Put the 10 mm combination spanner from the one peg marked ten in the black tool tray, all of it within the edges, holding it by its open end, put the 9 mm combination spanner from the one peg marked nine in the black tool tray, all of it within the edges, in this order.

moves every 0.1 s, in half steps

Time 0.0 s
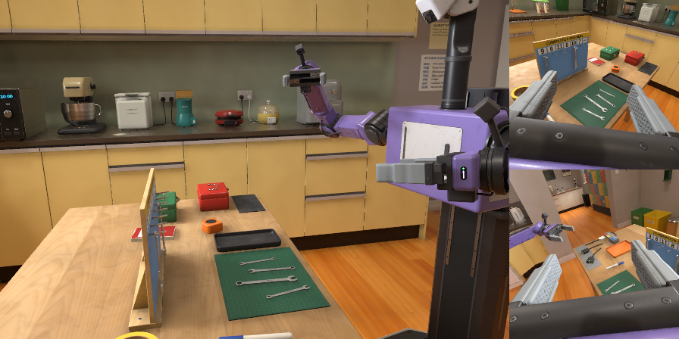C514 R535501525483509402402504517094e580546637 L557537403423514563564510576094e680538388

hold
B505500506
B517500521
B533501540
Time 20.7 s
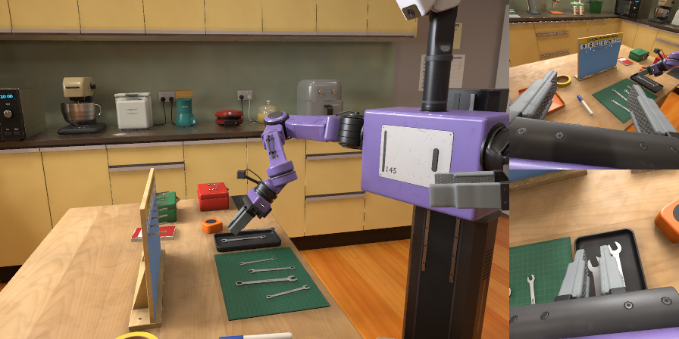C514 R482608504433573486479500598019e521541593 L562537375412514546547510588094e686538385

R492554497
R496542499
R498526500
R500516502
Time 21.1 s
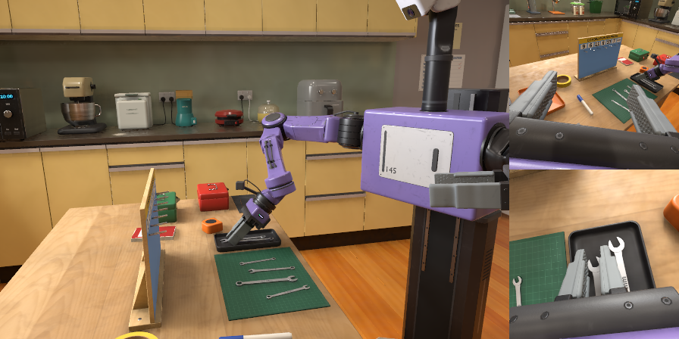C514 R481615504433573486479500598019e519543590 L562537375412514546547510588094e686538385

R500508500
hold
hold
hold
R500500500500500500510
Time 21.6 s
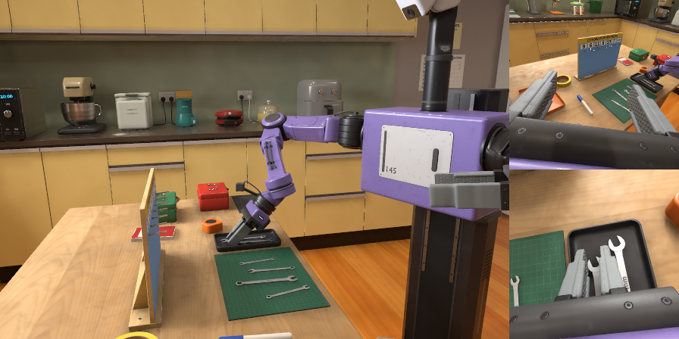C514 R481615504433573486479500598019e518543590 L562537375412514546547510588094e686538385

hold
hold
hold
R500496500
R500484500
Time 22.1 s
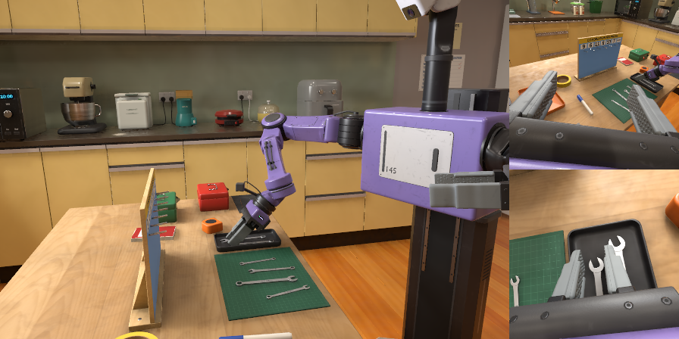C514 R481615504433573486479500598029e518543590 L562537375412514546547510588094e686538385

R500468500
R500446500
R500426500
R500408500
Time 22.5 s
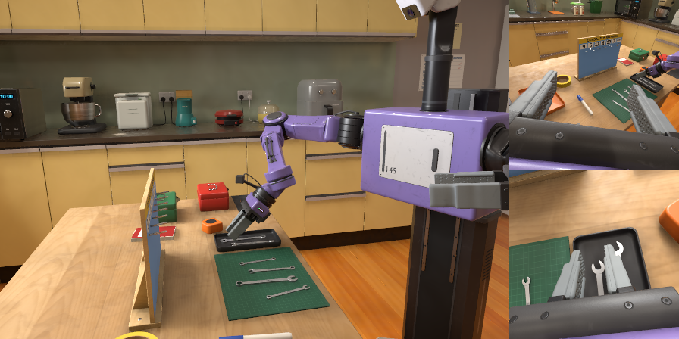C514 R481608504433573486479500598029e520541592 L562537375412514546547510588094e686538385

R500398500
R500402500
R500412500
R500434500
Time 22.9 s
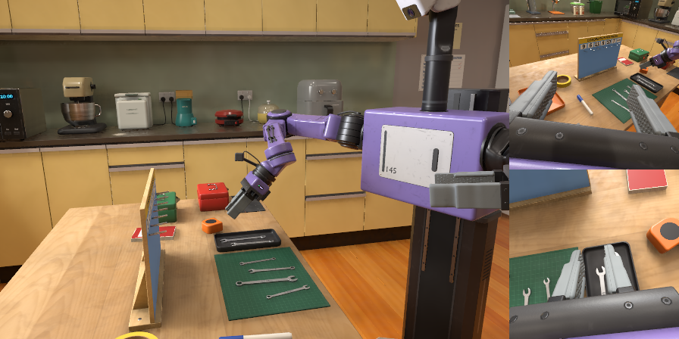C514 R481591504433573485479500598029e523539595 L562537375412514546547510588094e686538385

R500454500
R500474500
hold
hold
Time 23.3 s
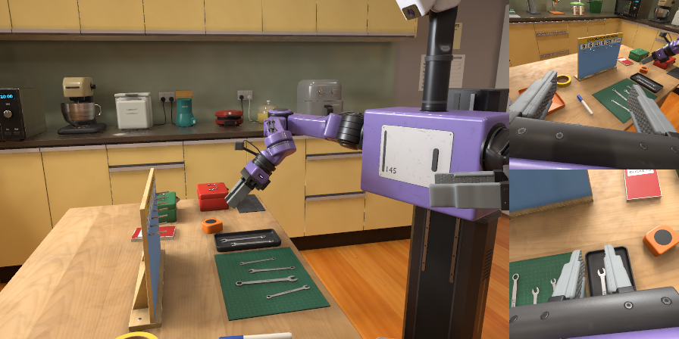C514 R481585504433573486479500598029e523538596 L562537375412514546547510588094e686538385

hold
hold
hold
hold
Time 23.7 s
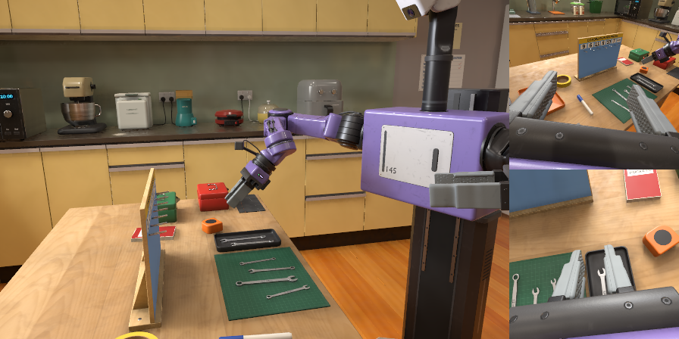C514 R481585504433573486479500598029e523538596 L562537375412514546547510588094e686538385

hold
hold
hold
hold
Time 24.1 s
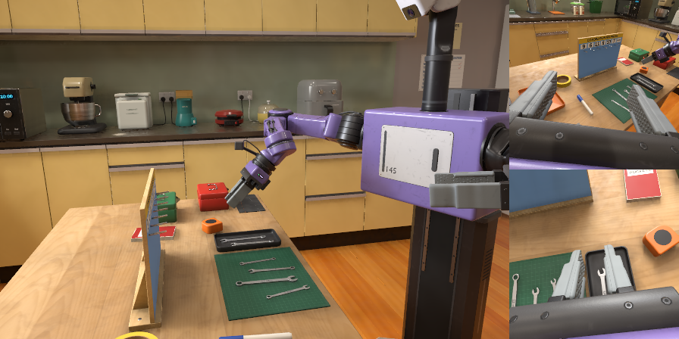C514 R481585504433573486479500598029e523538596 L562537375412514546547510588094e686538385

done
